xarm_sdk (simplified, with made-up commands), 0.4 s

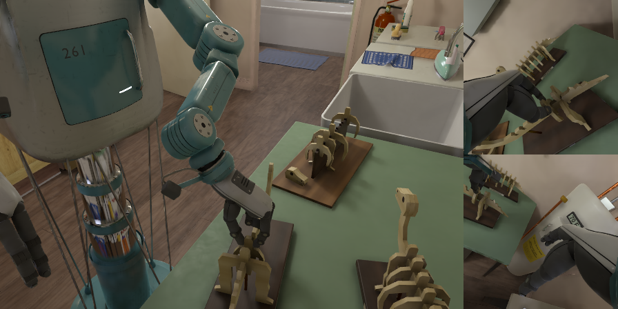R 401 -315 1098, 0 0 -100, 100 0 0, 96, tips 15 -12 123, 21 106 124, 4 106 125. L 552 -13 976, 2 1 -100, -91 -42 -2, 5, tips 16 -32 123, 16 -59 125, 7 -45 63. Base. Camera 825 -382 1446, -55 64 -53, 76 65 0
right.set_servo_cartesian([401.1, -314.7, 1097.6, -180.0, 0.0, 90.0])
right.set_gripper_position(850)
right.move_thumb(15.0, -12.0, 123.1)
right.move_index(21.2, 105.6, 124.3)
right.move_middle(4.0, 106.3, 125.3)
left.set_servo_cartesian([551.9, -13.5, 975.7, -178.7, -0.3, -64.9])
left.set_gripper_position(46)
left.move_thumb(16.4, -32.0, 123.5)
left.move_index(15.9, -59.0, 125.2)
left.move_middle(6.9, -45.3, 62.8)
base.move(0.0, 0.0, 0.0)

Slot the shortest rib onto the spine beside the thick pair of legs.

right.set_servo_cartesian([401.0, -314.7, 1097.9, -180.0, 0.0, 90.0])
left.set_servo_cartesian([551.7, -12.0, 992.6, -178.8, -0.2, -64.8])
left.set_gripper_position(87)
left.move_thumb(16.4, -29.4, 123.7)
left.move_index(15.9, -63.4, 125.4)
left.move_middle(6.9, -45.4, 62.8)
